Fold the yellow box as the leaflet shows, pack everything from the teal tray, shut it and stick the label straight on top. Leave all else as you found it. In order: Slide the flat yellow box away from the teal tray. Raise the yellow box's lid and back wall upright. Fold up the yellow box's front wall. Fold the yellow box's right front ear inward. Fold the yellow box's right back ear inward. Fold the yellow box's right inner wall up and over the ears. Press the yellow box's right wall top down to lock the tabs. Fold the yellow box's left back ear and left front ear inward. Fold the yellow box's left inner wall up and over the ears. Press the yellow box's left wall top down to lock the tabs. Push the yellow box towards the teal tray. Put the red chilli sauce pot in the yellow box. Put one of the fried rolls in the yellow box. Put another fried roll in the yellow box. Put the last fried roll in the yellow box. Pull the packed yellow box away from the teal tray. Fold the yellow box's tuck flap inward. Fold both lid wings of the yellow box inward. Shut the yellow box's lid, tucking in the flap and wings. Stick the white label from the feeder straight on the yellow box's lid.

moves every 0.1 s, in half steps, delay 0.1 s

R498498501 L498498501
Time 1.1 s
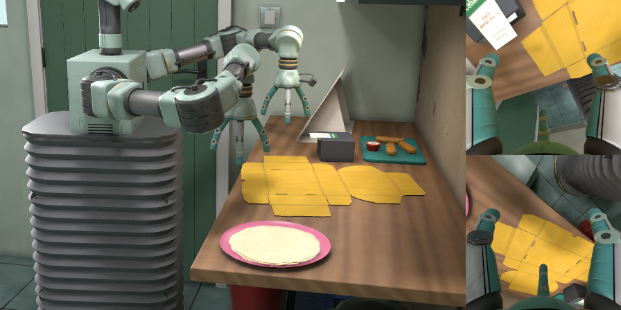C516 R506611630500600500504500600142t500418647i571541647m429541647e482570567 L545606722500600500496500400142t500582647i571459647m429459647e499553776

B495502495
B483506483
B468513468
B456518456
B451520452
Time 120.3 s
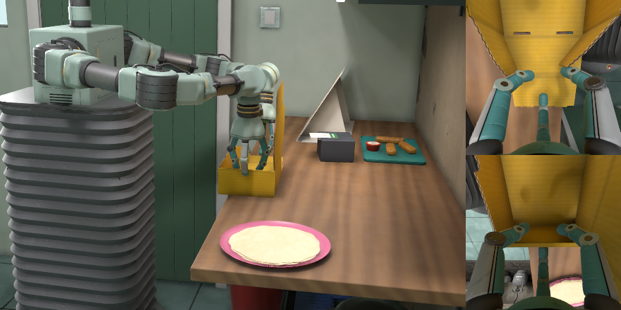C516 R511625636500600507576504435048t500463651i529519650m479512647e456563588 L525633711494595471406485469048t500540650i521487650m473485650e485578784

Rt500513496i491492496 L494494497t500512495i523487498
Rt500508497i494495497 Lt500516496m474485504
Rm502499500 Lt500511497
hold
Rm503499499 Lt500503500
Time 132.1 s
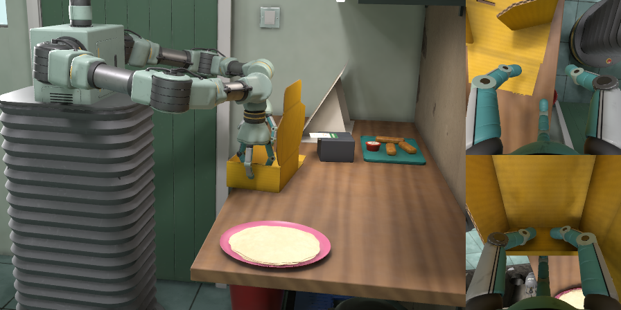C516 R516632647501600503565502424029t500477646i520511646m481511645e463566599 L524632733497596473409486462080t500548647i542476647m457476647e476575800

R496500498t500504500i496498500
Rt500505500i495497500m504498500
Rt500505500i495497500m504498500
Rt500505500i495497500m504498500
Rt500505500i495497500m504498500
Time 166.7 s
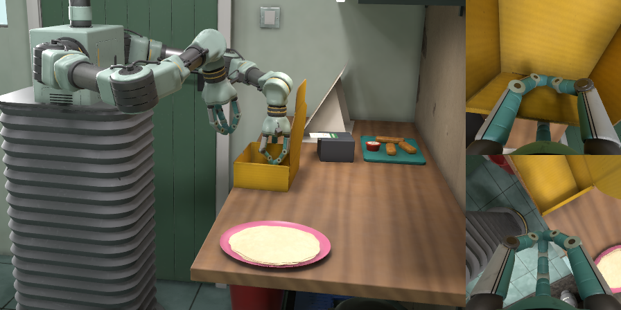C516 R497599643521595523532515406000t500491646i507502647m494503646e445561574 L536639701500600498414499450005t500513642i506505644m490494644e494570759

L498498501500492500500
hold
hold
hold
hold
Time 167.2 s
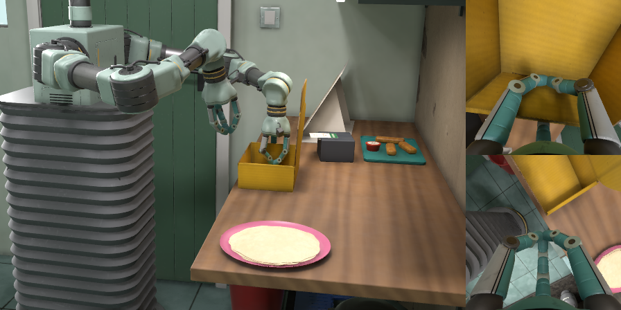C516 R497599643521595523532515406000t500491646i507502647m494503646e445561574 L536639701500600498416499446005t500513642i506505644m490494644e494571759

L496494500t500491495i482506488m515512489
L494492497t500499500i499500500m501500500
L493492495500504500500t500501500i501499500m499499500
Rm505499498 L494492494500510500500t500502500i502498500m498499500
L495492496498518501500t500503499i502498499m497500499
L495492496498522501500t500509501i510492500m492497500
L496492498497526499500t500511503i518485501m489495501
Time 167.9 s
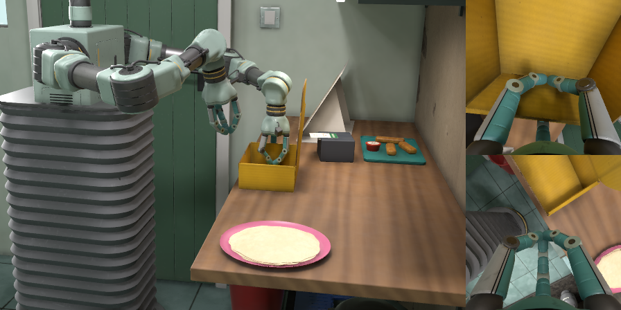C516 R497599643521595523532515406000t500491646i507502647m494503646e445561574 L535639700500600498414499449011t500516643i509503645m487491645e494570759

L496494498497526499500i516484501m490495501
L497490499499524498500t500504502i509489501m495497501
L497488499500522500500t500501501i502495501
L497488499t500501501
hold
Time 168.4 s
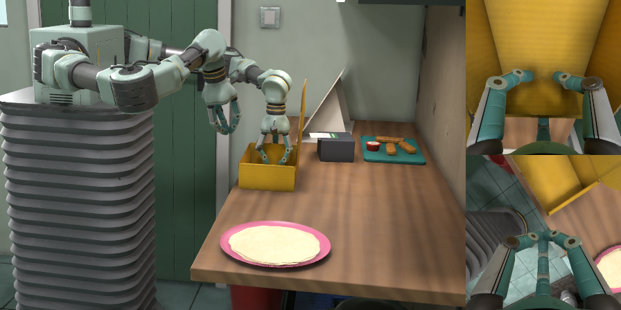C516 R497599643521595523532515406000t500491646i507502647m494503646e445561574 L535637700500600497407499463038t500526646i524487646m476487646e494569759

hold
hold
hold
L498474501
L500448500497500499500
L500420500497498499500
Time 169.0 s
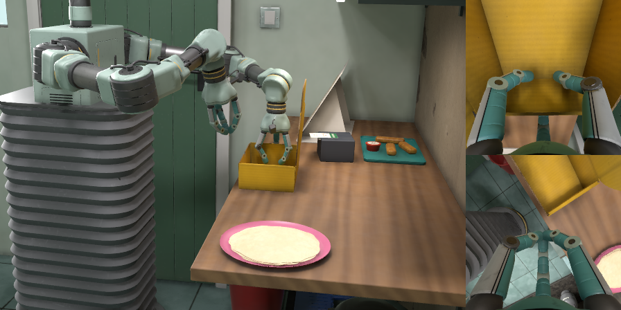C516 R497599643521595523532515406000t500491646i507502647m494503646e445561574 L535637700499600497406498467038t500527646i523487646m477487646e494568758

Rm504498498 L501406502t500496500i497501500m503501500
L501410511498496501500t500496499i495502499m504502499
L503426521t500487495i484509493m516509493
L503464526498498501500t500498500i498501500m502501500
L502498524t500490497i489507495m511507495
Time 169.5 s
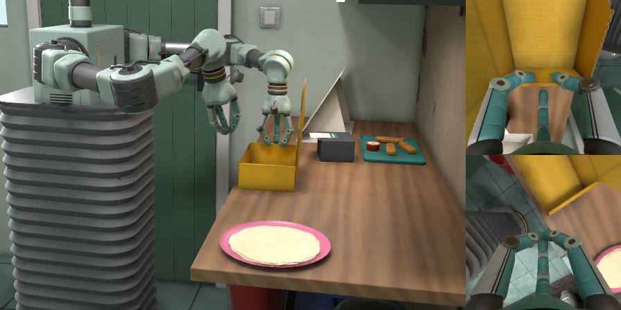C516 R497599643521595523532515406000t500491646i507502647m494503646e445561574 L536621700499600496406498465027t500522645i518489645m481489645e495558761

L502524515t500505503i506497504m494497504
L500532509i505497503m495497503
L500526504
Lt500506502i505497502
L498520504i506496502
